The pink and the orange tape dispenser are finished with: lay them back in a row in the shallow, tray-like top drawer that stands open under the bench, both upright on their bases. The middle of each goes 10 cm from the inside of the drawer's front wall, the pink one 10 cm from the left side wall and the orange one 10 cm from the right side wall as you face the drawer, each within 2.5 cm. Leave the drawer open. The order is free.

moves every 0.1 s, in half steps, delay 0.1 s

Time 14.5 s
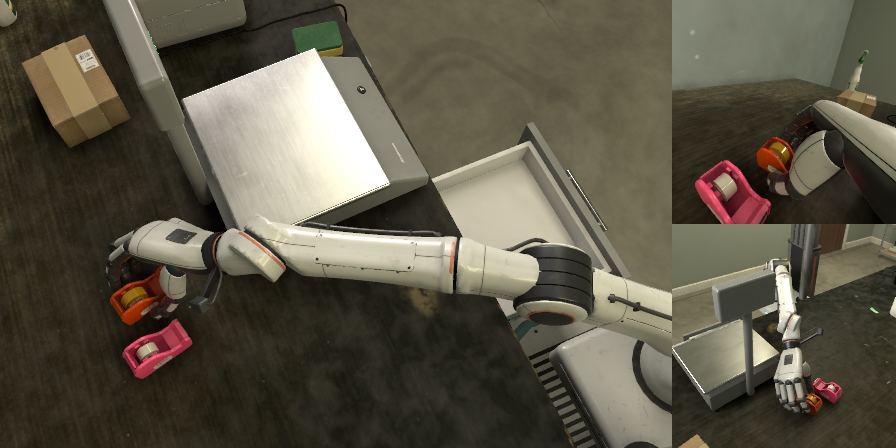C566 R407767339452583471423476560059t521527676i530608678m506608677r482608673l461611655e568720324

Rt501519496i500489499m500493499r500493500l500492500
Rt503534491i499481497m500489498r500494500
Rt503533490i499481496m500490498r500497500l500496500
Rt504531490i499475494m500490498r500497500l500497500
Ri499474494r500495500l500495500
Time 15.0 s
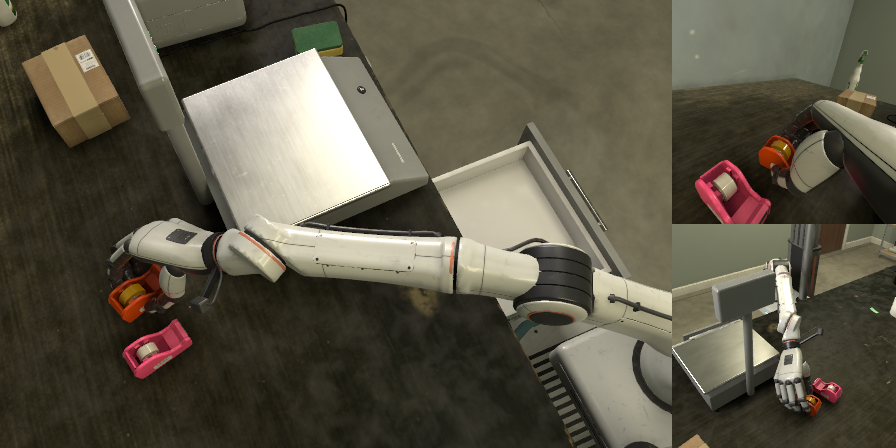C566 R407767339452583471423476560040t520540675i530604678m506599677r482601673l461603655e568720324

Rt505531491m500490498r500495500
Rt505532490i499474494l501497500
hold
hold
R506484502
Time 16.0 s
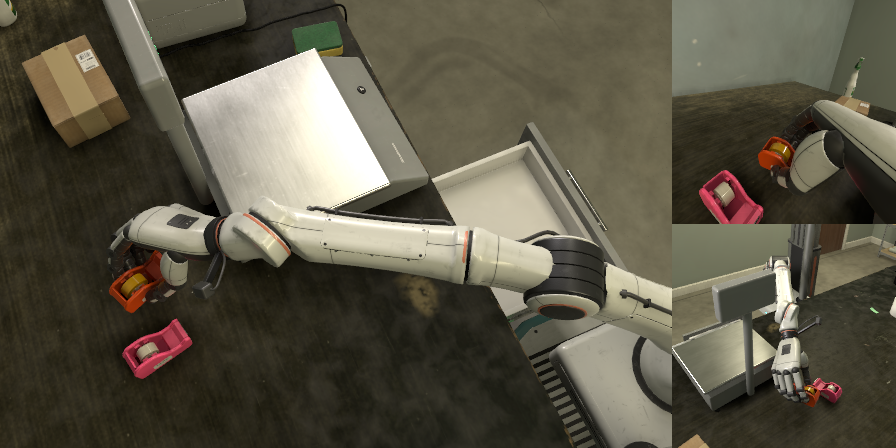C566 R411755341453583470422477558039t521539676i529601678m505597677r482594672l461598655e570715325

R561440498499480496500
R566448497499478496500r500498500
R569456500499478496500
R572458505499478498500
R576460513498478499500r501500500
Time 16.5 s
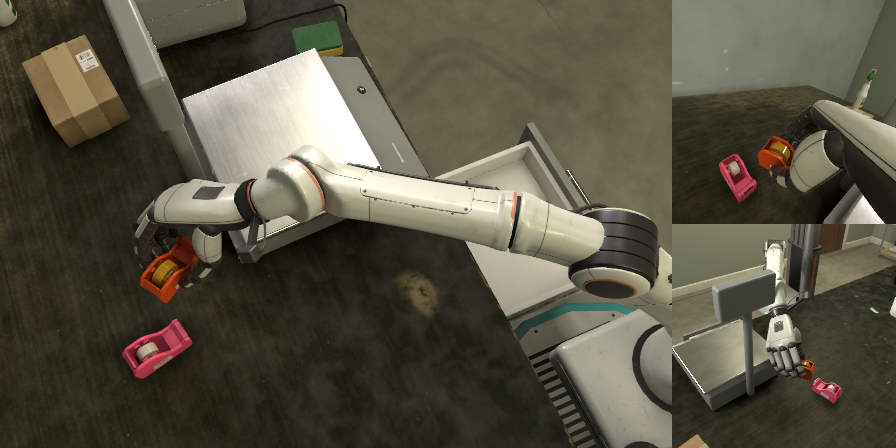C566 R428741341462585463412479543038t522538676i529601678m506597677r482593672l461598655e582700328

R581464521498478499500
R589466531498478499500
R593468539498480499500t503533489r500498499
R595472546498480499500
R597476551497480497500
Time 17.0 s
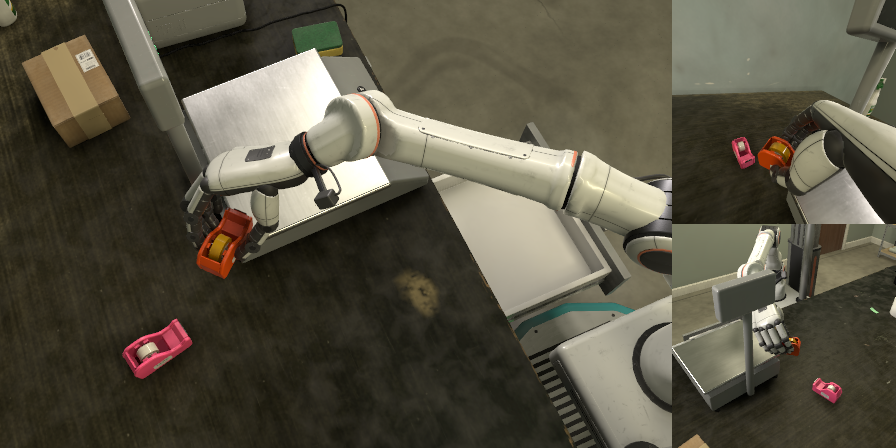C566 R451732349468584456406478526038t522538676i529601678m506597677r483594672l461598655e597688331

R596480555497482497500
R594482554496484499500
R596484555498484499500
R598486555498486499500
R596488555498486499500
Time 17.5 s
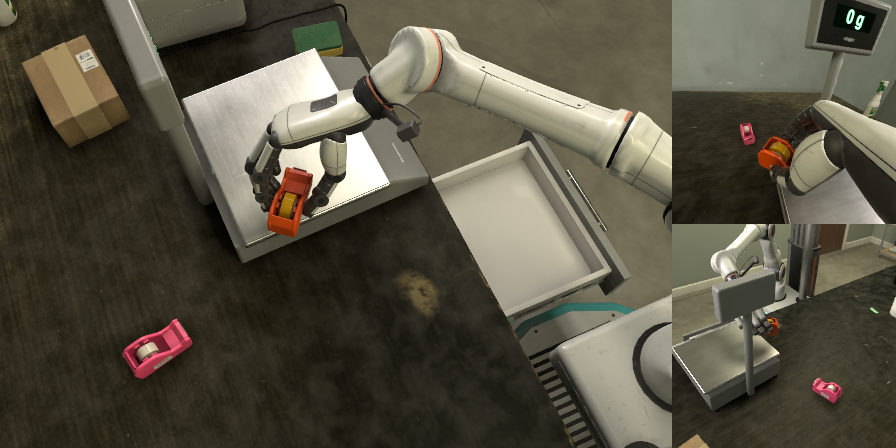C566 R477728364474583451403477512038t522538676i529601678m506597677r483594672l461598655e609682336

R596490555499486498500
R598492555499486498500
R599494553498486499500
R599498551498488499500
R600502549499488498500
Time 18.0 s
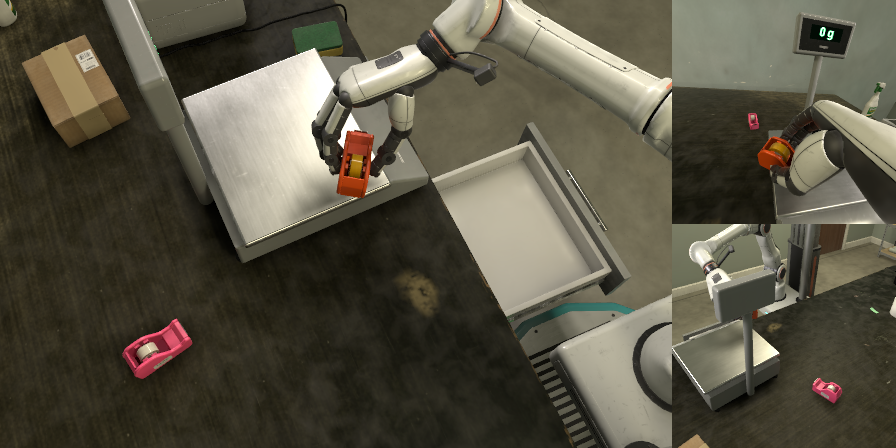C566 R503726379479583448403476502038t522538676i529601678m506597677r483594672l461598655e618680340

R600506548499488498500
R599510547499488498500
R599518547499488498500
R597526546498488499500
R595536544498488499500
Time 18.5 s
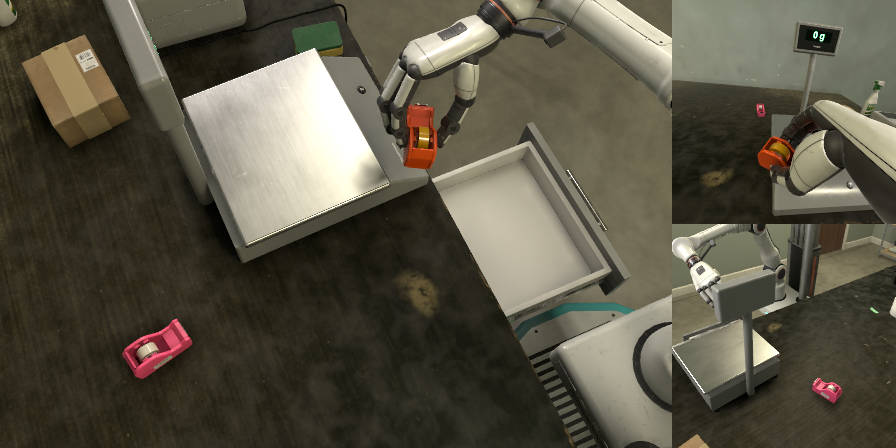C566 R530730393483583447403475493038t522538676i529601678m506597677r483594672l461598655e625680345

R592544541499488498500
R587554537499488496500
R581564535499488498500
R574574531499488498500
R571582528497488497500t503533489m500490496r500498500
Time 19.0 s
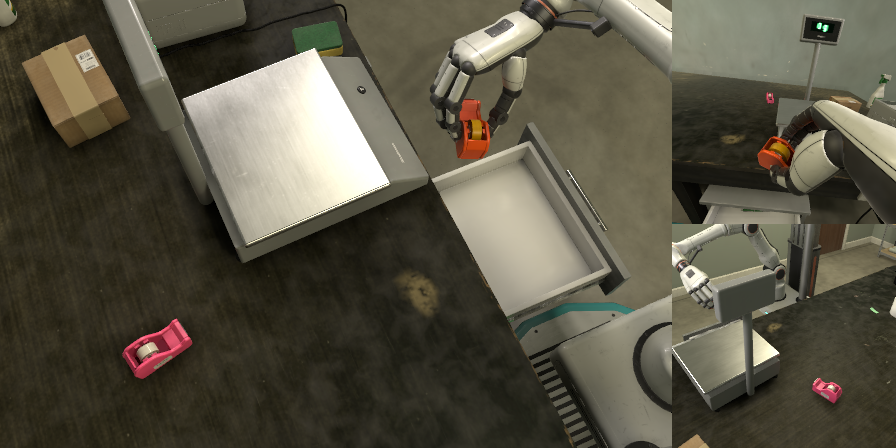C566 R553744403487583445405475484038t522538676i529601678m506597677r483594672l461598655e629683353

R564584524497486497500
R561586521499486498500
R559590518499486496500r499500500
R556594515499484498500
R552594514501484498500
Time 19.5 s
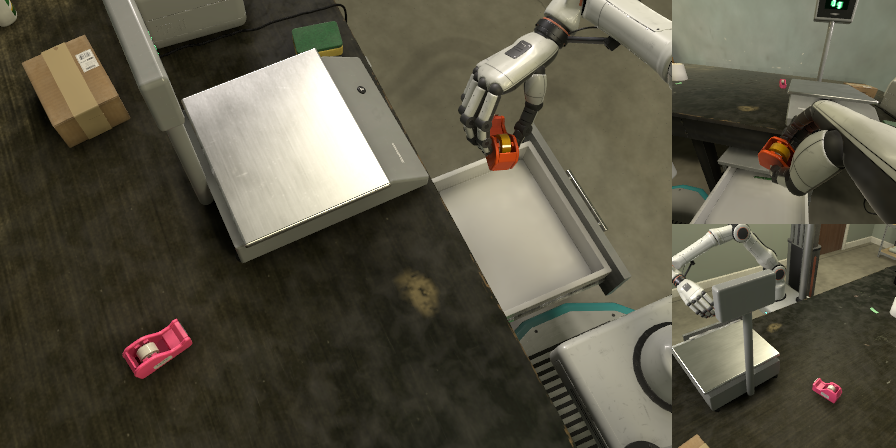C566 R570768410495582443407476473038t522538676i529600678m505597677r482594673l461598655e630690365

R550594513501486498500
R551594511501486498500
R549596511501484498500
R544596507502484501500
R540596506502486501500
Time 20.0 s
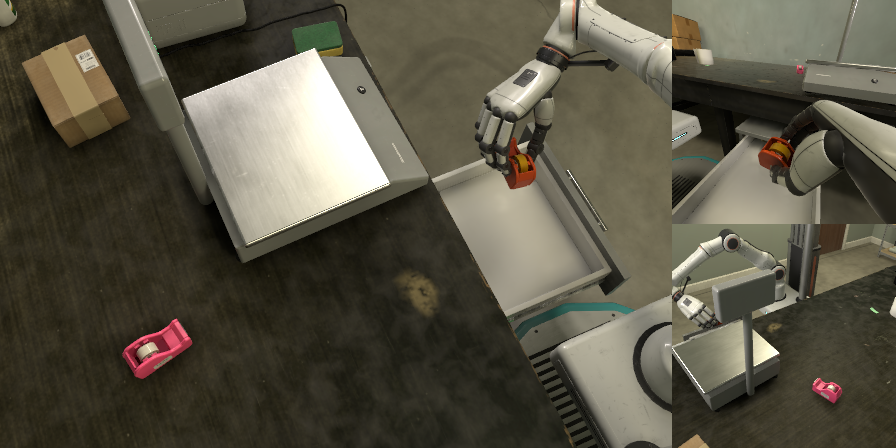C566 R584795413504582443411476460038t522538676i529600678m505597677r481594673l461598655e630703377

R537592503502488499500
R531586501502490499500
R521572500502492501500
R515560498
R509540499502498501500
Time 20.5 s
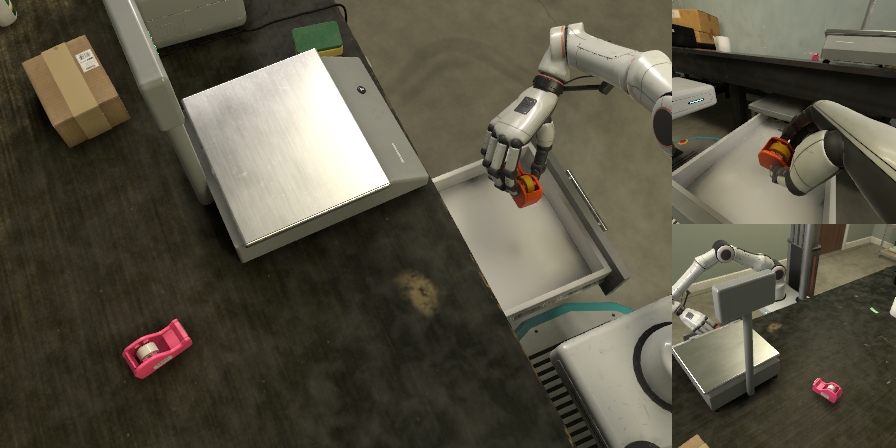C566 R593821414509582444416476452038t522538676i529600678m505597677r481594673l461598655e630719388

R505526497
R501510498
R500500500
hold
hold
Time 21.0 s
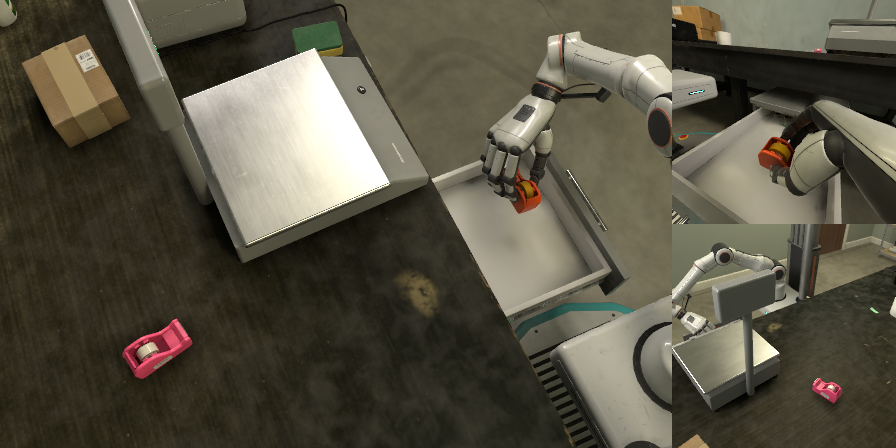C566 R593824414509582444416476451038t522538676i529600678m505597677r481594673l461598655e630721389

R501498498
hold
R500504500t502532489r501499500
R498514501
R496532501500502500500
R495550503500504500500
R497560503
